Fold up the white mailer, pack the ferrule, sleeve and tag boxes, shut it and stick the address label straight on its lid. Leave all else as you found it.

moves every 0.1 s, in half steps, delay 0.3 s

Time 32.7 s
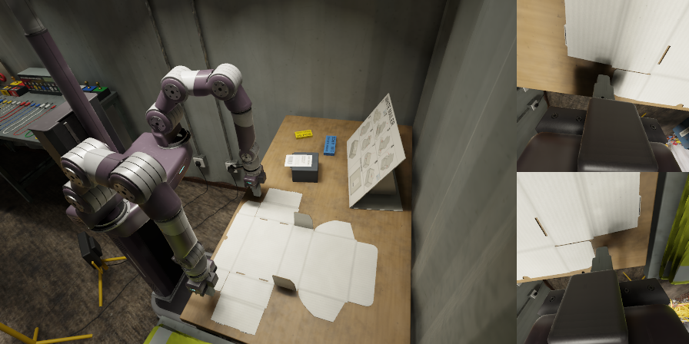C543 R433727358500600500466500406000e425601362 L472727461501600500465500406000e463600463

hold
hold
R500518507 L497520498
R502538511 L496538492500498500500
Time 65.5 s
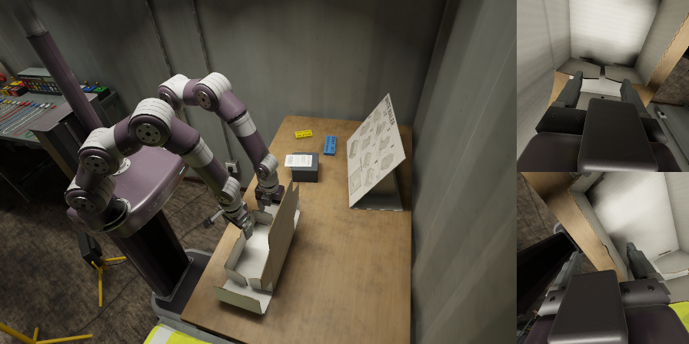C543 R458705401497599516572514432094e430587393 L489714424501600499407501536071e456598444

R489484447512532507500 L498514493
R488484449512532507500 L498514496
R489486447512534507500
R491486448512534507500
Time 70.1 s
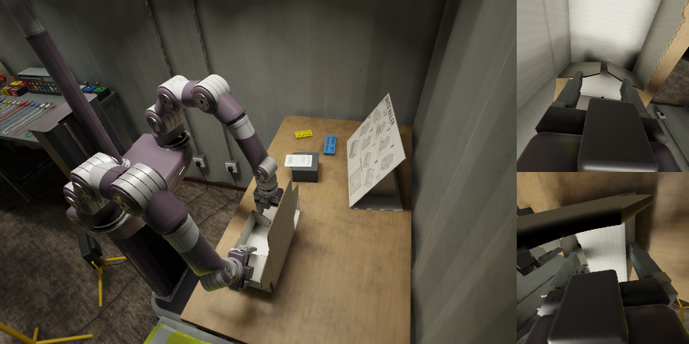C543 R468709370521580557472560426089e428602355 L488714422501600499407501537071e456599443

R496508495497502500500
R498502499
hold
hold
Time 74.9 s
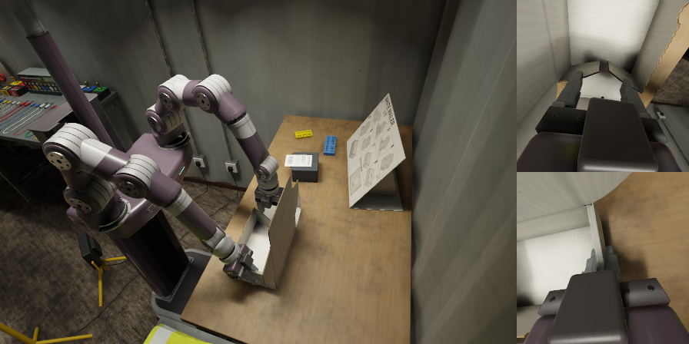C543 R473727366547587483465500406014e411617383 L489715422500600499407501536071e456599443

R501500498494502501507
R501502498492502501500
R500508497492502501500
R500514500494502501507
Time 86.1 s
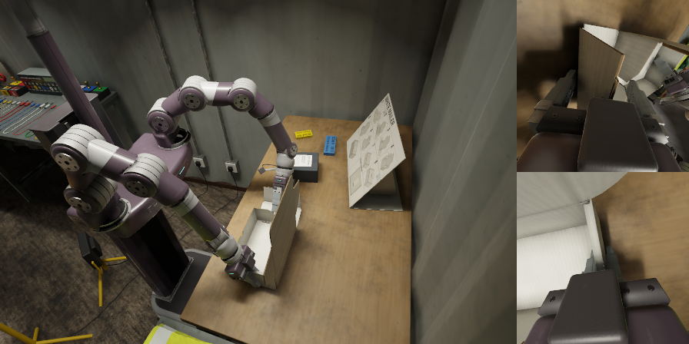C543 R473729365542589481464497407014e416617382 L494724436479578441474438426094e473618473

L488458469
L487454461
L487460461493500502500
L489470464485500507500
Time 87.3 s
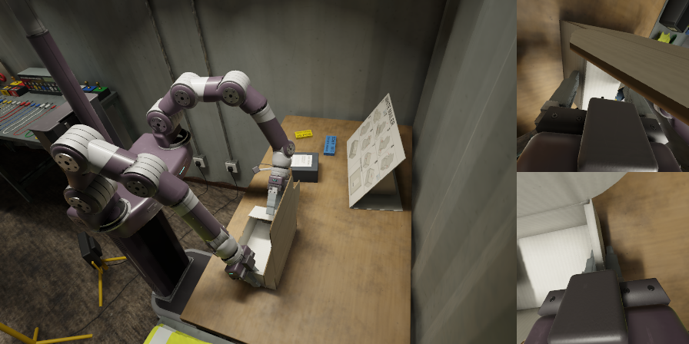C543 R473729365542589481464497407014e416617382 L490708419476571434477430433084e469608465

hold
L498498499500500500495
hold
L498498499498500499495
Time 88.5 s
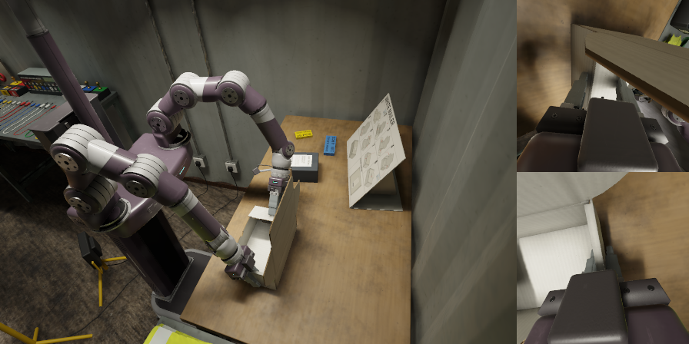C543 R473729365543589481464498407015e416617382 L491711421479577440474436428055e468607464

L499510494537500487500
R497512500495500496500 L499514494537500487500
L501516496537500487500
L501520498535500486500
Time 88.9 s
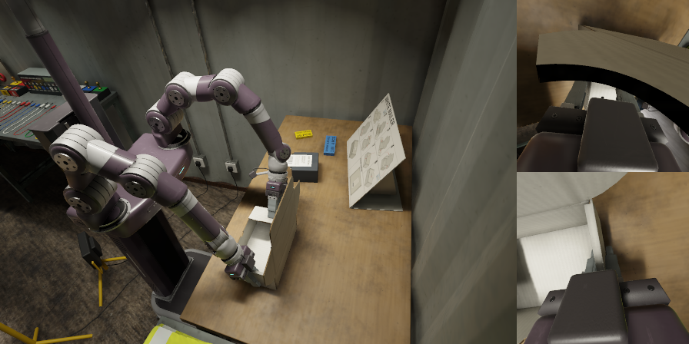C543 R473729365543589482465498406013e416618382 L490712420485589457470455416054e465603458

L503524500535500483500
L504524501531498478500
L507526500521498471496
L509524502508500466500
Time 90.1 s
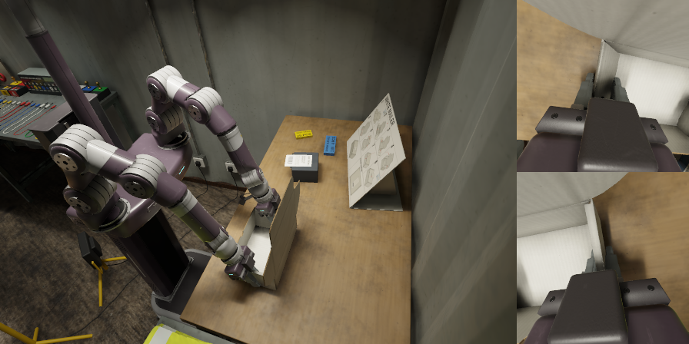C543 R473729365543589482465498406013e416618382 L495724420534593487466499406034e447610446

L508508513e501506506
L504504508501498498490e504502501
L502502507501500498481e506500499
hold
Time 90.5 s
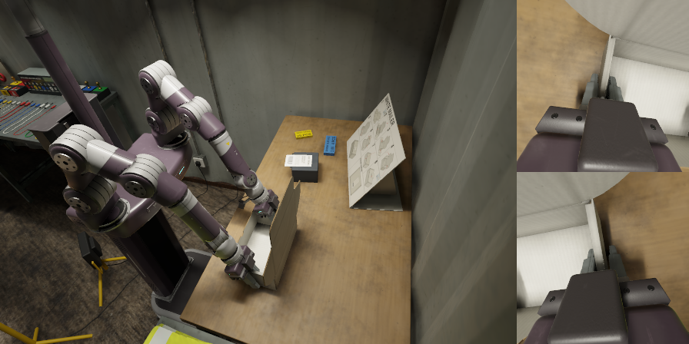C543 R473729365543588482465497406024e416617382 L496727422547587482466499406019e436620455

L502500504503498500500
hold
hold
hold
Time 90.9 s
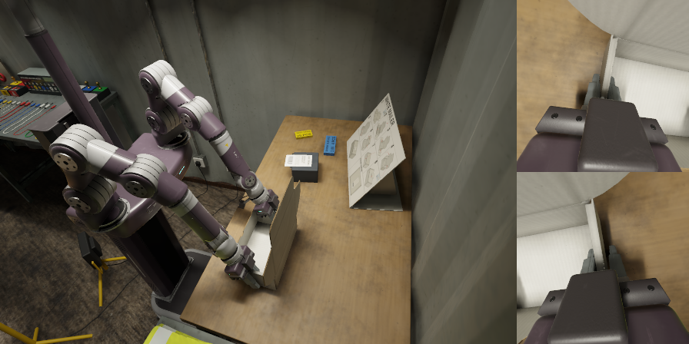C543 R473729365543588481465497406024e416617382 L496727422547586482466499406014e436620455

hold
L502498504500498500500
hold
hold
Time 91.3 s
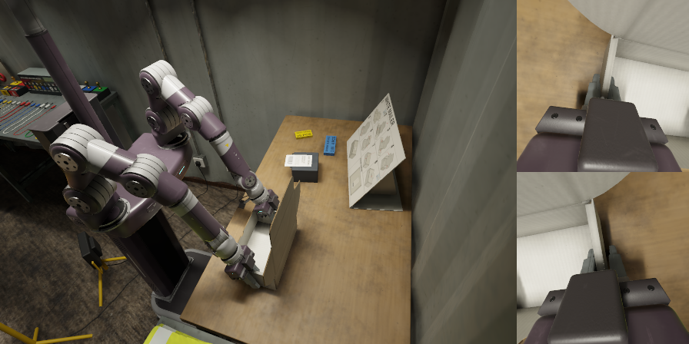C543 R473729365543588481465497406024e416617382 L496727422547587483466500406013e437620454

hold
hold
hold
hold
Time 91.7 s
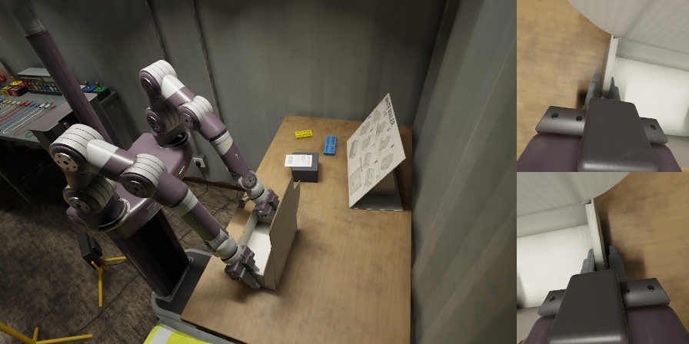C543 R473729365543588481465497406024e416617382 L496727423547587483466500406013e437620454

hold
L500500503504498498500
L500502503508498496500
Re491516506 L500506503e510498483
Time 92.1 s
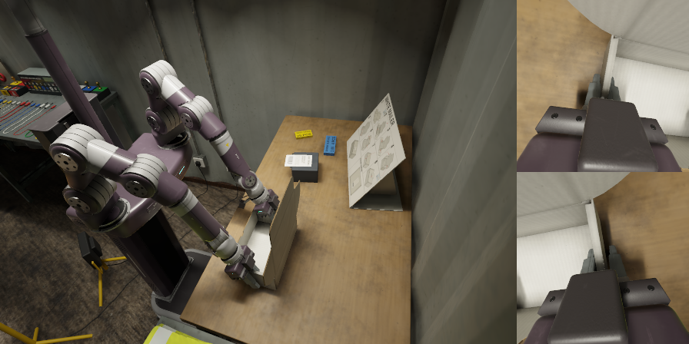C543 R473729365543588481465497406024e416617382 L496727423547587483466500406013e437620454

L500510500
L499516502
L499522502
L499526502
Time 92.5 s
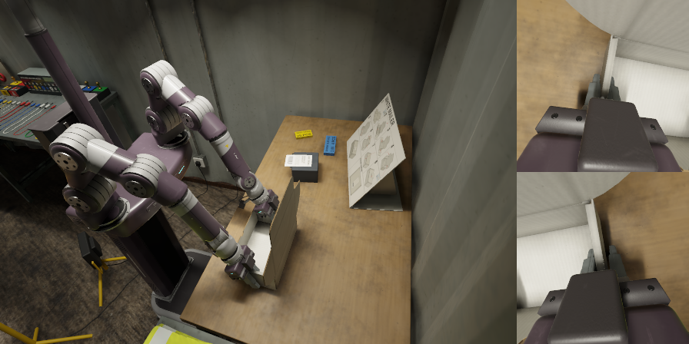C543 R473729365543588481465497406024e416617382 L496727423548586484465502406013e437619453

L499530502
hold
hold
hold
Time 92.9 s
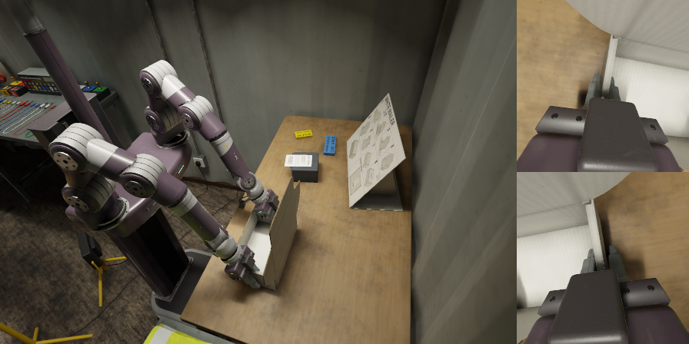C543 R473729365543588481465497406024e416618382 L496727423548586484465501406013e438619453

L499534502506496499507
L499538502
L500536500506498499507
L502532501
L503528500
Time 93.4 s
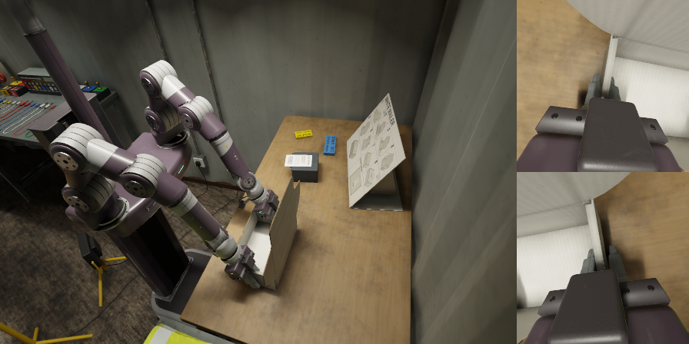C543 R473729365543588481465497406024e416618382 L496728423548586484466502406014e438620453

hold
L503528500
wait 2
R499508502498500496510 L500514500502498494520
R496502502498500499500 L497500500504498495500
R489484504500500507500 L490478503509498504500
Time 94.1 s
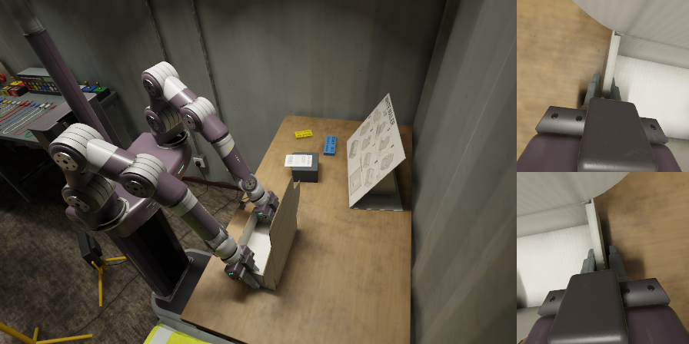C543 R472729365543588481465497406024e416618382 L496729423546587485466502406014e440620452

R481464509500502517500 L481460506512496514500
R477450511501502523500 L477448508514496518500
R477450511502502524500 L474448511515498521500
R480458510503502522500 L476456512515498521500
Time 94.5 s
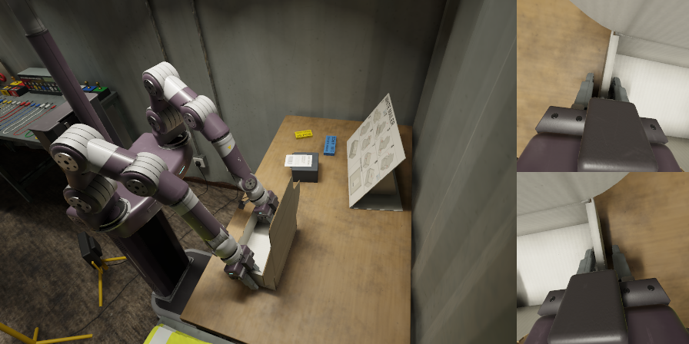C543 R471728365540590481465496406034e417614382 L495727423544589488466504406034e441616450

R481466509503500520500 L480466510513498517500
R481470509501500518500 L480470510511498516500
R481470509500500517500 L477470511511498516500
R480472510500500517500 L476474512511498516500
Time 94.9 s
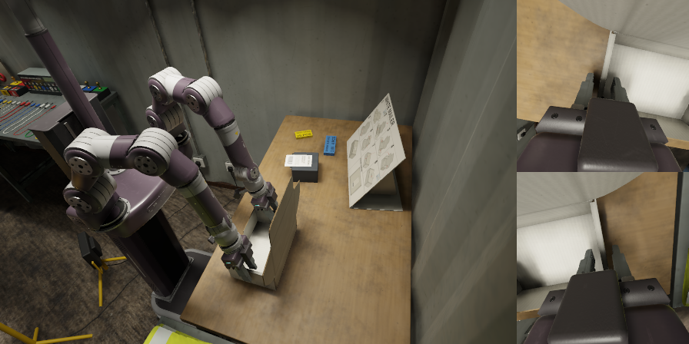C543 R467718367524596482464492407034e430598382 L490716425531595498467509406034e450598442

R480472510503502517500 L476474512511498516500
R477466511503502520500 L472468514511498518500
R475460514502500524500 L471460513513496522500
R482468514503500520500 L476468509510498517500
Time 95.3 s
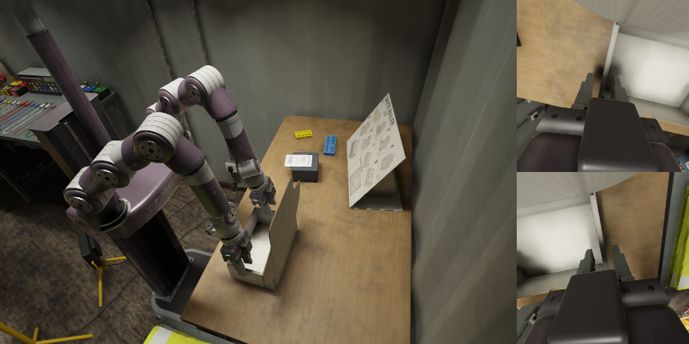C543 R464711368511598483466487407034e434589382 L487710427520598506468512406034e452590440

R491486508 L488486503504500508500
hold
hold
hold
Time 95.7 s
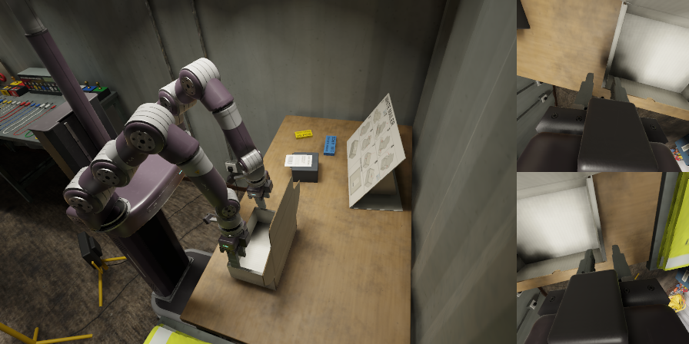C543 R460704371496599485467484407034e431585384 L481703429507599514467515407034e450585441

hold
R497498500
R494498501 L498500503
hold
R497500500
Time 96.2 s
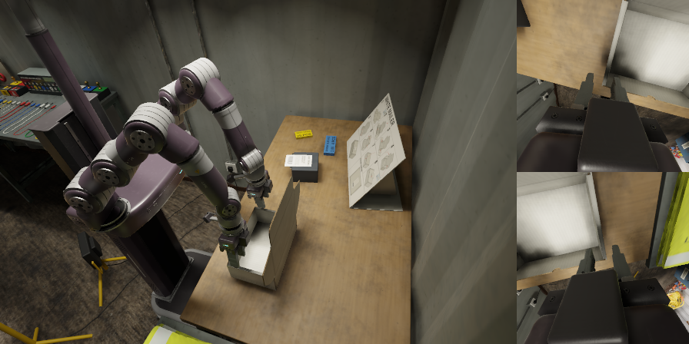C543 R459704371495599485467484407034e431585384 L481703429505599515467516407034e450585441

hold
hold
R463490476504500498500 L523498537499490502500
R428480449510500497500 L549498576498478503540
R415476440510500497500 L554498592498476503540
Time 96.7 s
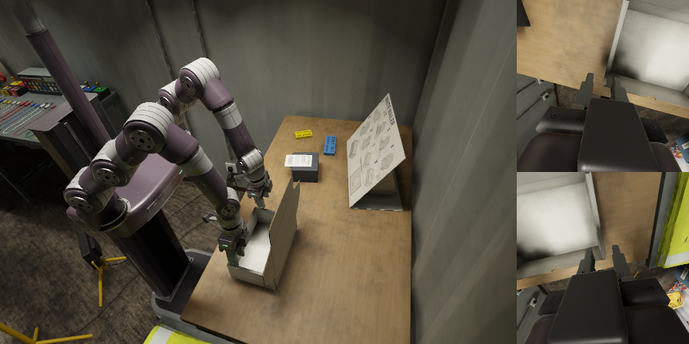C543 R459704371495599485467484407034e431584384 L481703429505599515467516407034e450585441

R420478443507500498500 L547498594499476502532
R451486466504500498500 L542498598499476502500
R481494489 L540498601499476502500
L533498607499476502500
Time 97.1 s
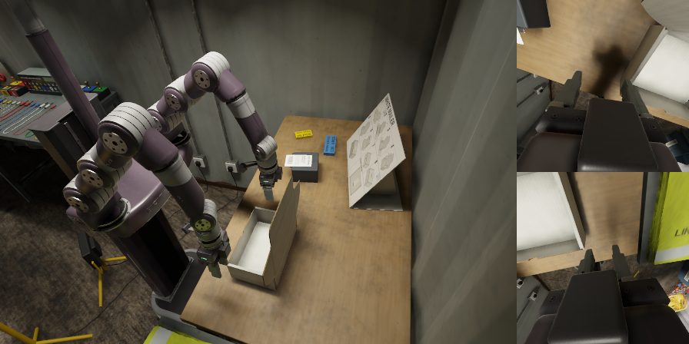C543 R445700361498600491467491406034e424578375 L491703445501599513481513403081e456586451

L528498607498476499500
L519498609498476499500
L512498608497476500500
L506498604499478502500
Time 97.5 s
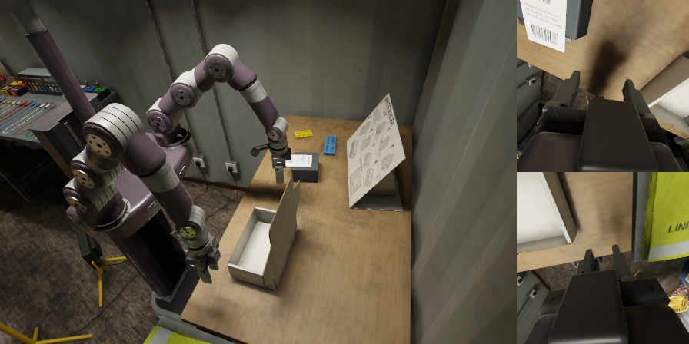C543 R441699358498600492467492406034e420576371 L499703467497599511499511401080e463587466

L500498597500480500500
L495498581500482500500
L493496564498486499500
L491498556498488499500
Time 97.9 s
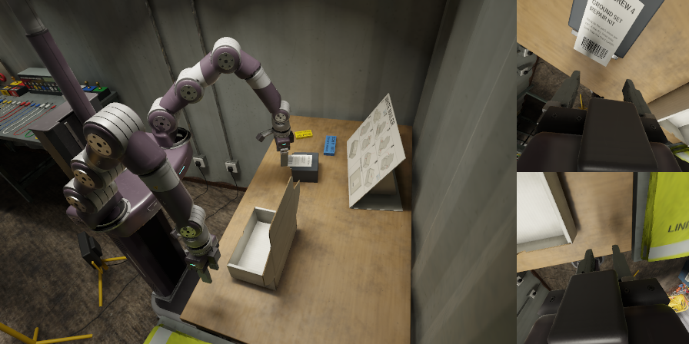C543 R441699358498600492467492406034e420576371 L501702491495600508516509402080e465588482

L490498557500488500500
L485498571500486500500
L480496585498482499500
L479496576498484499500
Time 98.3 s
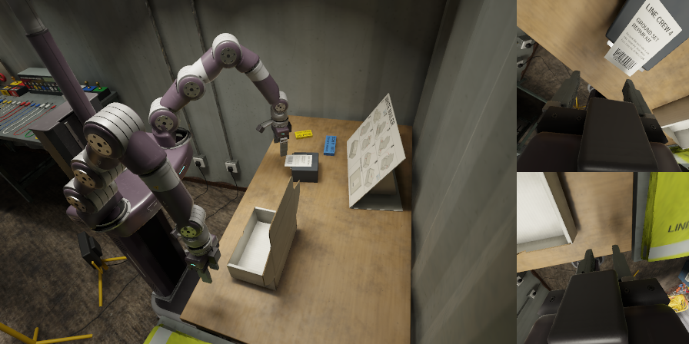C543 R441699358498600492467492406034e420576371 L500702505495600506527507404080e464588492

L479498562498486499500
L479498552500488500500
R498500499 L478496553500488500500
L470496567498484499500
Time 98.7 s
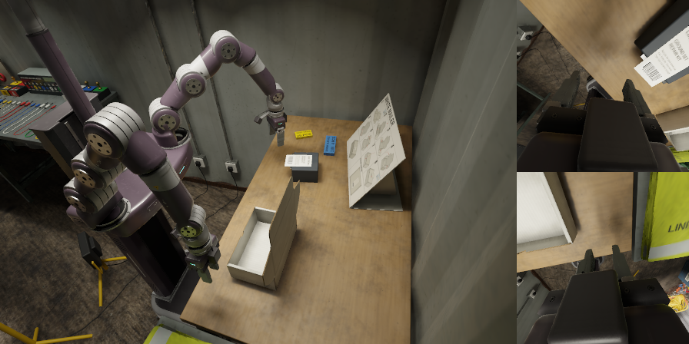C543 R441699358498600492467492406034e420576371 L496702522495600503538505408080e461588503

L460496582498482496500
L450496588498480496500
L447496585498480499500
L442496582498480499500
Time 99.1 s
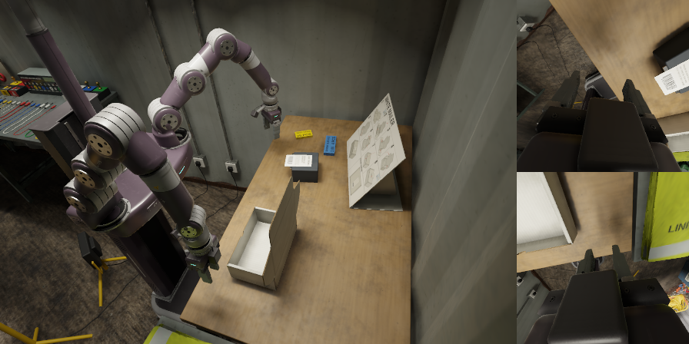C543 R441699358498600492467492406034e420576371 L490702536495600501548503412080e458589512

L439494579500480497500
L434494576500480497500
L431496571500480497500
L437496558500484497500
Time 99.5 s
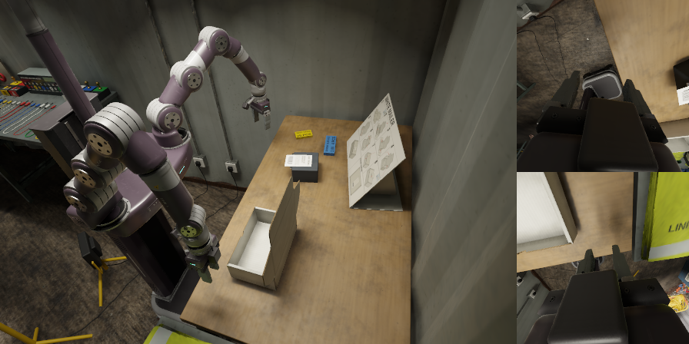C543 R441699358498600492467492406034e420576371 L478701555497600498561500421080e449590525

L447496545501488498500
L453496537501488498500
L453496537500488497500
L437496545500486497500
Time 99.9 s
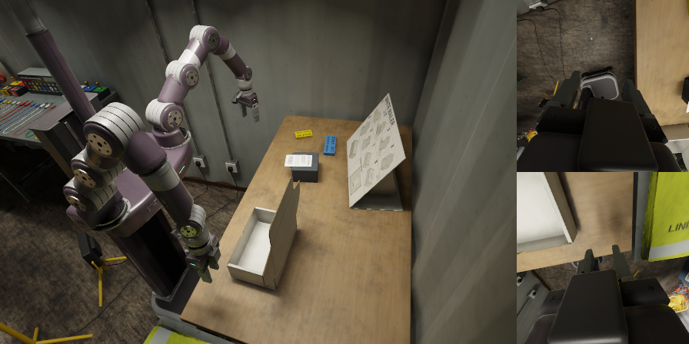C543 R441699358498600492467492406034e421576371 L464701569500600497571498430080e439590534

L419496552500482497500
L416496550500482497500
L423496540501484498500
L452498522501490498500
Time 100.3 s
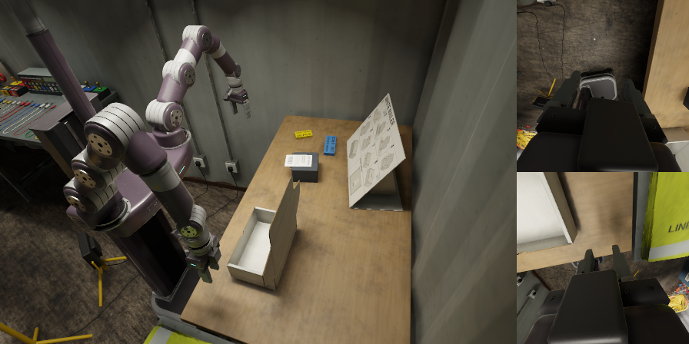C543 R441699358498600492467492406034e421576371 L451701579503600496578496438080e431590540

hold
hold
hold
hold
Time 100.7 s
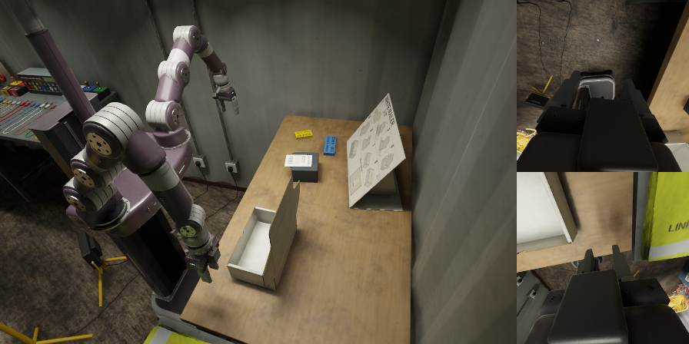C543 R441699358498600492467492406034e421576371 L438700586505600497584494446080e421591544

hold
hold
R498500496 L498496496
hold
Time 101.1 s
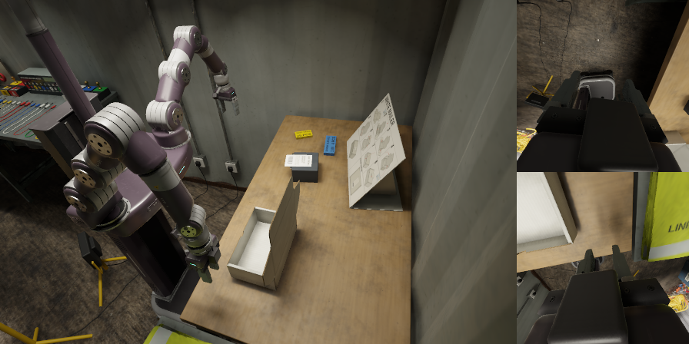C543 R441699358498600492467492406034e421576371 L439700586505600497584494445080e421591544

hold
R498498499
hold
B500502497
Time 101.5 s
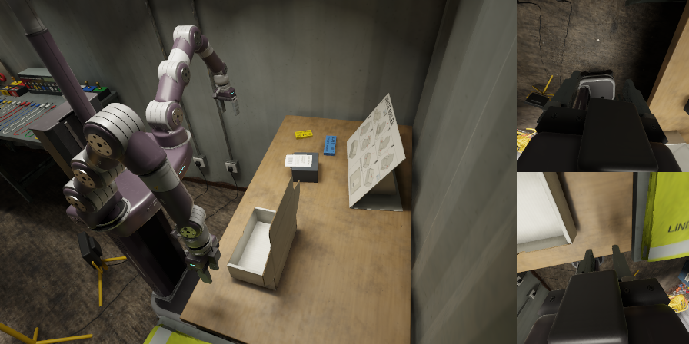C543 R441699358498600492467492406034e421576371 L439700586505600497584494445080e421590544

B500509489
B501518478
B502527467
B503536456
B503544447
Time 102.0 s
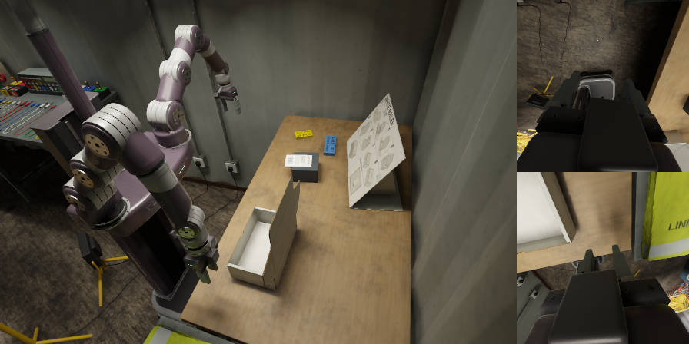C543 R439699358498600492465492407034e420576372 L442699586505600497582494443080e423590545

B504549439
B505554433
B506558428
B507560425
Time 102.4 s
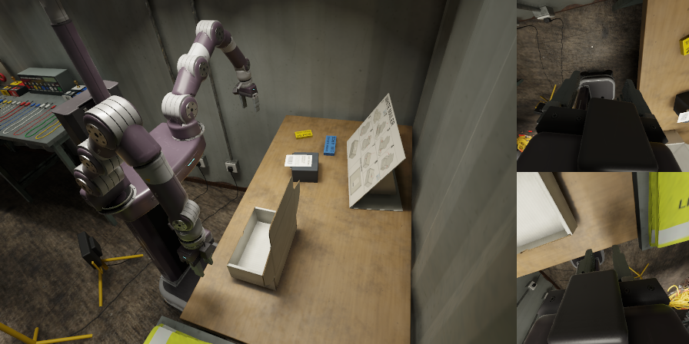C543 R434699364497600493452492413034e417576379 L470700590504600496573494432080e443590551

B507562423
B506560425
B506558427
B506555431
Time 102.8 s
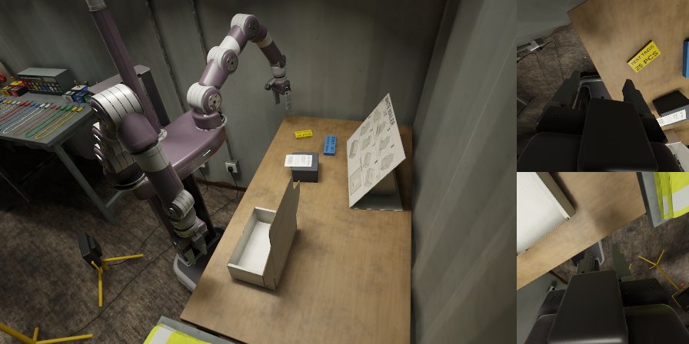C543 R428699375495600493433492426034e414576393 L513700587503600495556494417080e477590555

B505550438
B504543446
B503536455
B502527466
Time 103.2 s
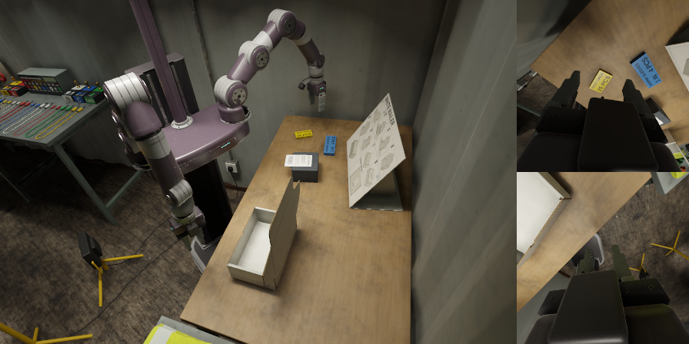C543 R424699386494600494419492442034e414576407 L553700574502600495537494407080e511590551

B501518477
B500509488
hold
hold
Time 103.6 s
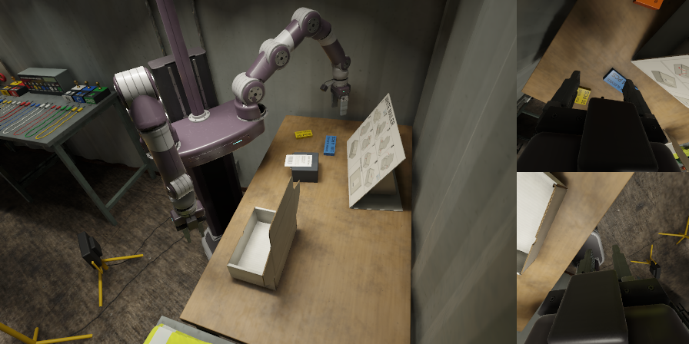C543 R423699393493600495412492453034e416576415 L575700563501600495525494403080e533590544

hold
hold
L507502500
L542514501499500492500
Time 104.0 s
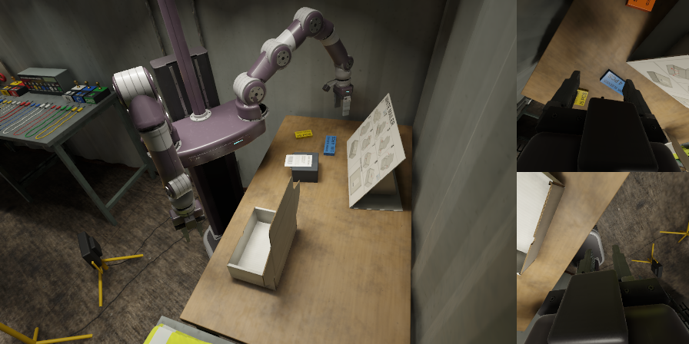C543 R422699393493600496411492454034e416576417 L576700561501600495524494403080e535590543

L576526501497500483507
L592530506497500480500
L598530508495500479500
L598528502497500478500
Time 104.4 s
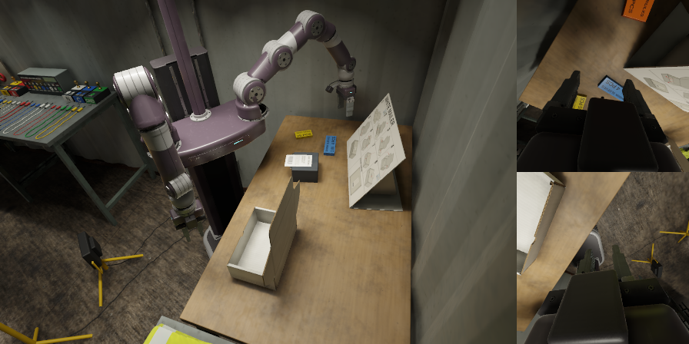C543 R422699393493600496412492454034e417576417 L583702562505600494523493403083e537593543

L598526492497498478500
L597524480497498478500
L589520471498500479500
L554512478498500486500
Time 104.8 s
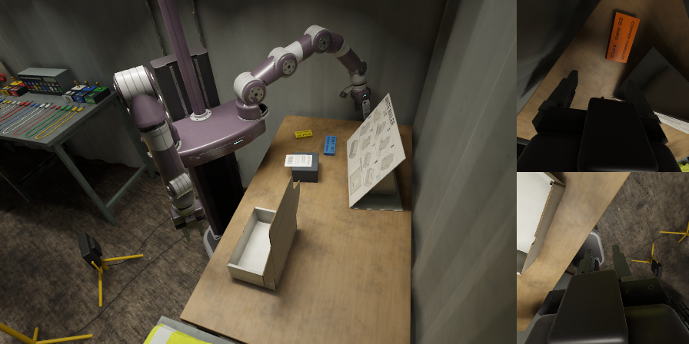C543 R422699394493600495411492454034e416576417 L605709562519598491522487403087e544607544

L518502493
hold
hold
L506526495
